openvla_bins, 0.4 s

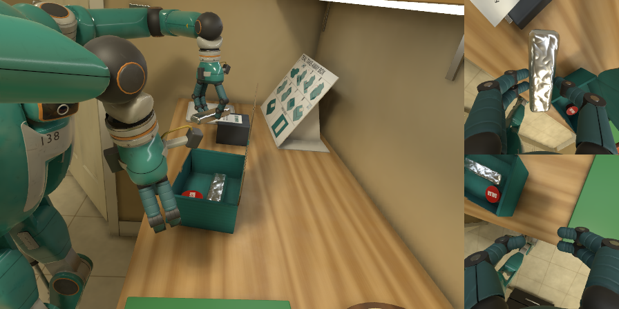R -111 82 497, 8 74 67, 37 60 -71, 45, tips 0 -32 130, 12 30 131, -12 30 130. L -63 -125 924, -1 91 41, 75 27 -60, 38, tips 0 28 145, 12 -27 147, -12 -27 146. Base. Camera 466, 11 -88 -46

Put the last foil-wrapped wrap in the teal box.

128 128 128 128 128 128 91 128 128 128 128 128 128 128 128 128 136 166 65 132 84 99 47 128 128 128 128 128 128 128 128 128 128 128 128
